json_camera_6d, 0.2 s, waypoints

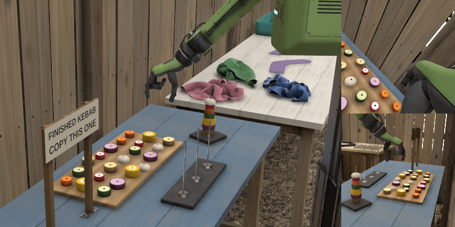R -37 -57 1898, -14 94 29, -99 -15 1, 43, tips 15 6 124, 15 85 125, 6 44 74, -10 41 66. Base. Camera 802, 3 -94 -35
{"arm": {"position": [-0.037, -0.057, 1.898], "rotation": [-0.053, 0.289, -0.956, -0.988, -0.154, 0.008], "gripper": 0.043, "thumb": [0.015, 0.006, 0.124], "index": [0.015, 0.085, 0.125], "middle": [0.006, 0.044, 0.074], "ring": [-0.010, 0.041, 0.066]}, "base": [0.000, 0.000, 0.000]}

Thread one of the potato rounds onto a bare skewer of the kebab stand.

{"arm": {"position": [-0.051, -0.044, 1.880], "rotation": [-0.135, 0.212, -0.968, -0.958, -0.277, 0.073], "gripper": 0.030, "thumb": [0.015, 0.015, 0.124], "index": [0.015, 0.077, 0.125], "middle": [0.006, 0.044, 0.073], "ring": [-0.010, 0.041, 0.065]}, "base": [0.000, 0.000, 0.000]}
